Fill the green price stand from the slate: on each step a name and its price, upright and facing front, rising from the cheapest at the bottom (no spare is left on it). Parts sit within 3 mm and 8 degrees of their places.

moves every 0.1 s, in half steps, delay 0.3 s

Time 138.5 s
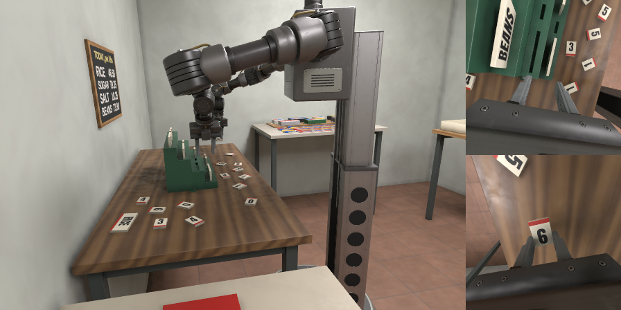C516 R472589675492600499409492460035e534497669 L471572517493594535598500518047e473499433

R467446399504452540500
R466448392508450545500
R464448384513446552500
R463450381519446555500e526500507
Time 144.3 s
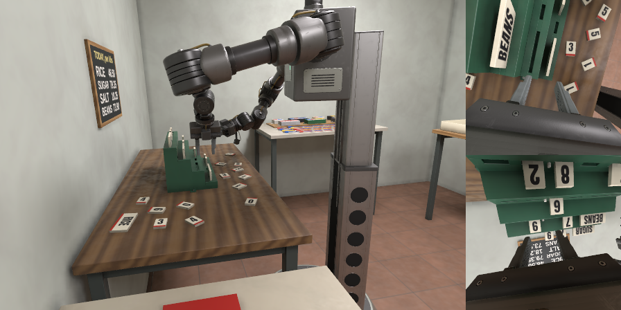C516 R469570588417530454552514416048e553516670 L471572517493594535598500518047e473499433

R572548513524444472500
R573554516521442473500
R572558517518440473500
R569566518516442474500e454496489
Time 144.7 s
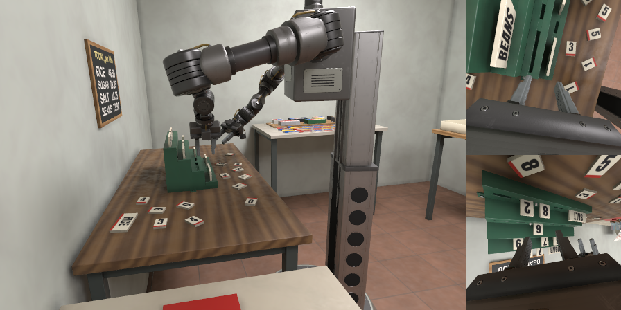C516 R483578590445554436581515443048e554503675 L471572517493594535598500518047e473499433

R561570516513450480500e448508484
R544564512507468486500
R528556508505484491500
R513540505
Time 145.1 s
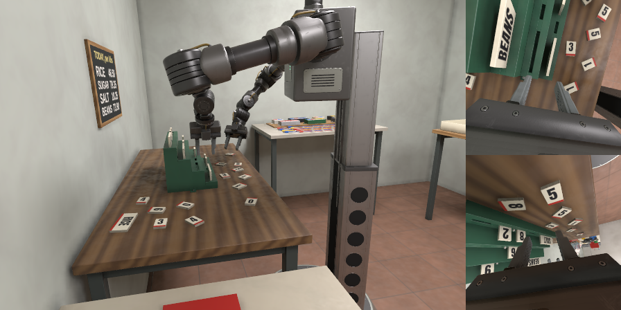C516 R498590594482568429598504480048e547502673 L471572517493594535598500518047e473499433

R506526501
R502512501
hold
hold
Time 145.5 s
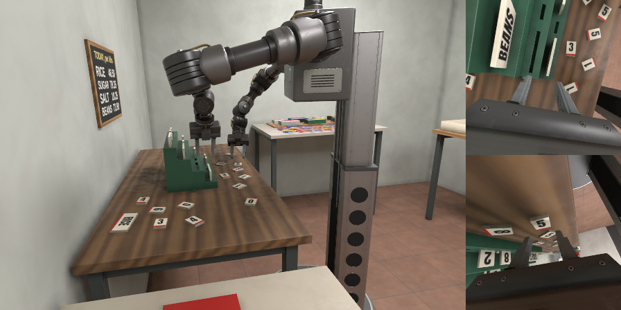C516 R503601595494571429600500491048e543506671 L471572517493594535598500518047e472499433

hold
R498512499500498500500
R498526499
R498528499
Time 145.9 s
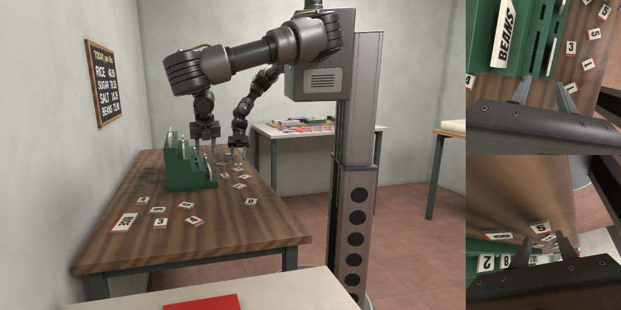C516 R503602595494571430600500491048e543507671 L471572517493594535598500518047e472499433

R500522500500500500479
R500512500
hold
hold
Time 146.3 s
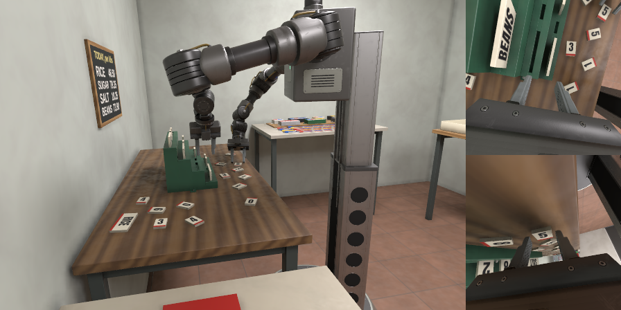C516 R503606595494571429600500492048e542510669 L471572517493594535598500518047e472499433

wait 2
R500498500
R500490500500500500490
R500480500
R496462500501498503500
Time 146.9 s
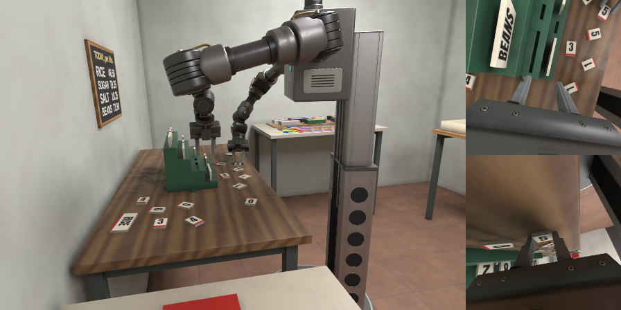C516 R503607595494571429600500492035e542510669 L471572517493594535598500518047e472499433

R488446501503494508500
R472442506511482526500
R458450507519470546500
R450460510527460557500
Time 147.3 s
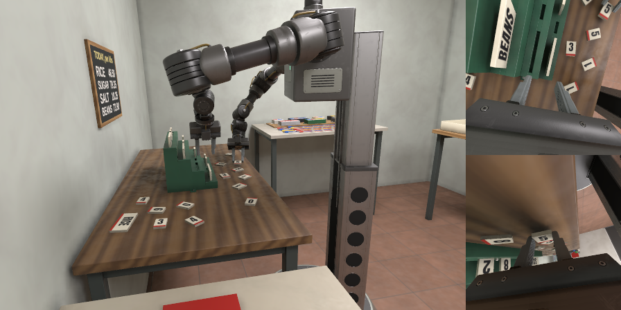C516 R502602595494571430600501493035e543506671 L471572517493594535598500518047e472499433

R450470510532454560500
R450476510535450559500e480476499
R450482510537450555500
R450484510540448553500
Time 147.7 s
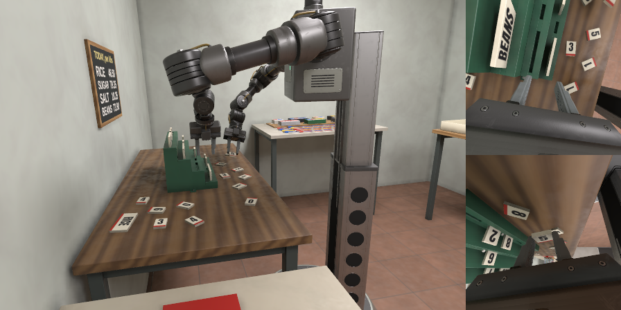C516 R494592597485577438593532517035e542500672 L471572517493594535598500518047e472499433

R450486510543448552500
R449486512545446548500
R447490511547446545500
R445494510548446541500
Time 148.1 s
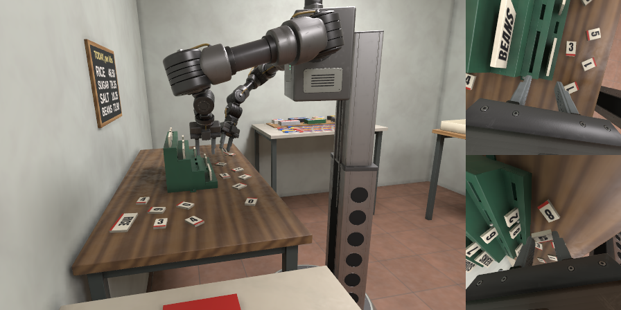C516 R483588599473584453562553559035e538497671 L471572517493594535598500518047e473499433

R445496510549448537500
R446500508545452530500
R447506506540460523500
R453512505530472516500e460502477
